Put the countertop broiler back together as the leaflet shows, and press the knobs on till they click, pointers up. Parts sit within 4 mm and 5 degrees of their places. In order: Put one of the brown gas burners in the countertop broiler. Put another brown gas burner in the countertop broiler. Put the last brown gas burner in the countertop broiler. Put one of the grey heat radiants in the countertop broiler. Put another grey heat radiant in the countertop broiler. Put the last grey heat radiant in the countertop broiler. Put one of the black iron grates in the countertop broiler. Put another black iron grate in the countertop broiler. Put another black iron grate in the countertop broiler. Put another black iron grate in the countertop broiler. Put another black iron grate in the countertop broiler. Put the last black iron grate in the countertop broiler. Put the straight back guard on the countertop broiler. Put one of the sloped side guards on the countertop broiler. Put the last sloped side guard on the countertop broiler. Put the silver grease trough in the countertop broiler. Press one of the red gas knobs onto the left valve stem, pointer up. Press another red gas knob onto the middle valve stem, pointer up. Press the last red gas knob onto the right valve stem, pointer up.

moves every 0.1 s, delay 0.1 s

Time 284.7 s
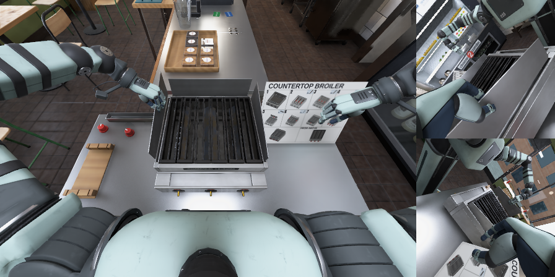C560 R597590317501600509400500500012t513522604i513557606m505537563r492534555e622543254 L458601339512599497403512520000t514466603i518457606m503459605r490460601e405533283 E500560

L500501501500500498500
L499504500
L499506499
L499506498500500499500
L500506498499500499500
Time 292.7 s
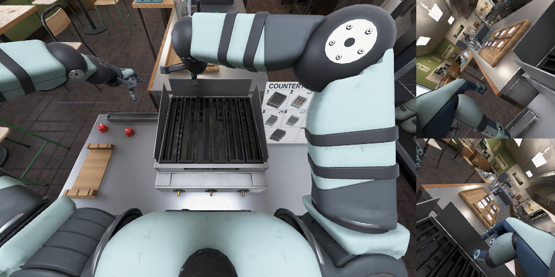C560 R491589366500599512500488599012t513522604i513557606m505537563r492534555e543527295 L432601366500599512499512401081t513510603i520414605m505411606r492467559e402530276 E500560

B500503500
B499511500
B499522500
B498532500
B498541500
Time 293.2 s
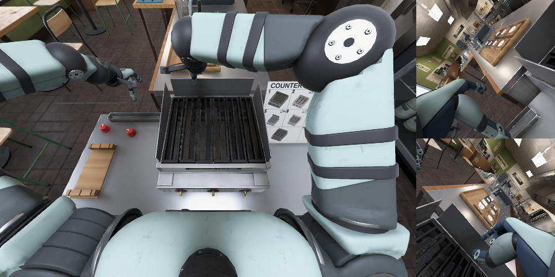C560 R491589366499599512500488599012t513522604i513557606m505537563r492534555e540527295 L431600366500599512499512401081t513510603i520413605m505411605r492466556e399530276 E500560

B497550500
B497555500
B497557500
B497559500
B497558500
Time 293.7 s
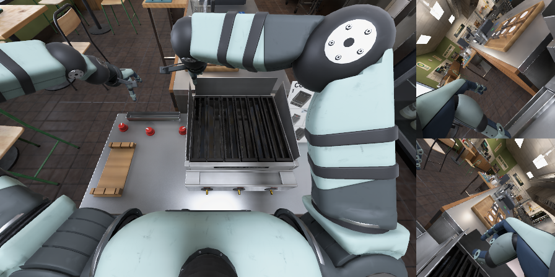C560 R491589366500599512500488599012t513522604i513557606m505537563r492534555e543527295 L431601366500599512499512401081t513510603i520413605m505411605r492466556e402530276 E500560

B497555501
B497549501
B498542500
B498533500
B499523500
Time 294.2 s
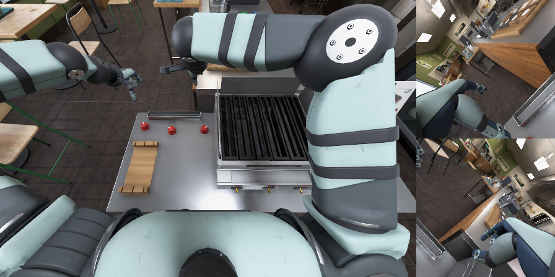C560 R492589366500599512500488599012t513522604i513557606m505537563r492534555e544527295 L432601366500599512499512401081t513510603i520413605m505411605r492466556e402530277 E500560

B499512500
hold
hold
hold
hold
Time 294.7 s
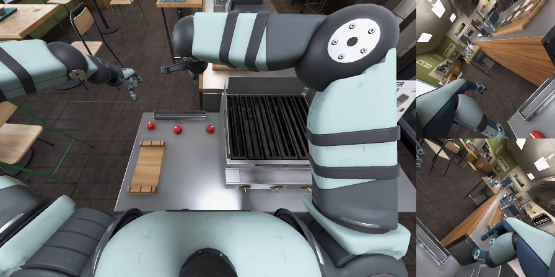C560 R492589366500599512500488599012t513522604i513557606m505537563r492534555e544527295 L432601366500599512499512401081t513510603i520413605m505411605r492466556e403530277 E500560

hold
hold
hold
hold
R502511501i500498500 L503511501t500494501i500501500m500502500
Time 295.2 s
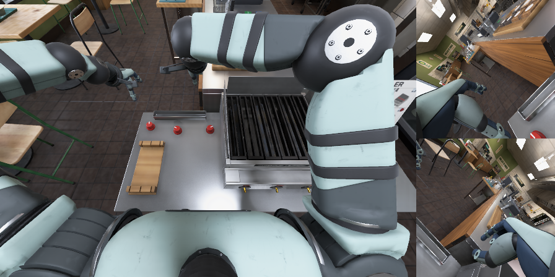C560 R491589366500599512500488599012t513522604i513557606m505537563r492534555e544527295 L432601366500599512499512401081t513510603i520413605m505411605r492466556e403530276 E500560

R501525503t500501500i500496499 L503525504t500490501i500505500m500505500
R500541506t501512497i502486496m500500498r500500499 L503539507t500488501i500507500m500508500
R500549508t500501501i499500500m501500500r499500500 L504546509t500489500i501507499m500510500
R501552508t500504499i500496499m501500500 L505550509500501501500t500489500m500511500
R502552507t499496502i498506502m500500501r500500501 L505550508t500489500i500506499m500511500
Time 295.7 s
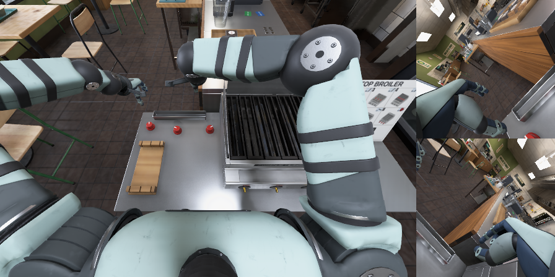C560 R491608369500599512500488599004t513527604i514550604m505537562r491534555e542537301 L433618370500599512499512401061t513496605i520424606m505421605r492466556e405539286 E500560

R502552507500500501500i499504501 L506550508t500489500i500507500m500511500
R501553507 L505550508t500489500i500510500m500511500
R501552508t500499500i500502500 L504541507501501500500t500490500i500510500m500511500e507530519
R501551507 L503532505t500492500i500511500m500511500e505526514
R501543505 L502518503t500497500i500511500m500505500
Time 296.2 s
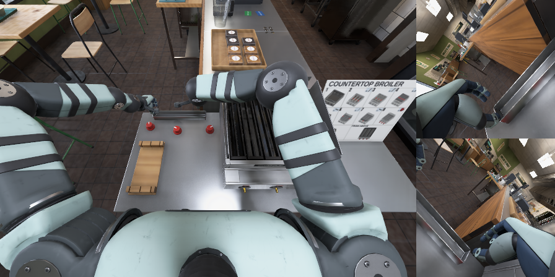C560 R491633372499599511500489599009t512524605i513554605m505537563r492534556e538551306 L435641374500599512498512401033t513481605i520435605m505437605r492466556e408550296 E500560

R501532504 L502506500t500497500i500505500m500505500
R501518502 Lt500498499m500503499
R501508500 L501499498t501486496i499506498m500508497r500500498
R501501499 Lt500501500i500501500m500501500r500500499
Lt501493498i499505499m500503499r500500499
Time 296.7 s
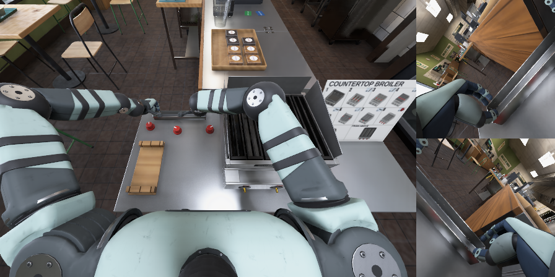C560 R491648375499599512500488599009t513524605i513554605m505537563r492534556e535562309 L436647375500599512497512401011t513470603i520447605m505448604r492466555e409554298 E500560

Lt499506502i500499501m500497502r500500501
Lm500498501
hold
hold
hold
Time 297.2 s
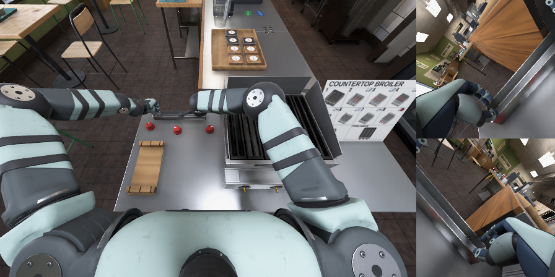C560 R491648375499599512500488599009t513524605i513554605m505537563r492534556e536562309 L436647375500599512497512401018t512476605i519446606m505446605r492466555e409554298 E500560

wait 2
R502507498500501500500 L500507498
R503515497 L500514498500500501500
R502518497 L500518498
R502515499501501499500 L501515499
R502513499 L501513498501499500500
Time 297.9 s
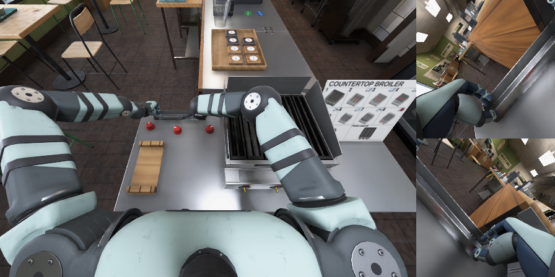C560 R492654374500599512501488599009t513524605i513554605m505537563r492534556e534567309 L436653374500599512497512401018t512476605i519446606m505446605r492466555e410558299 E500560

R501510498 L501509498
R501505498 L500505499
hold
L501499499
hold
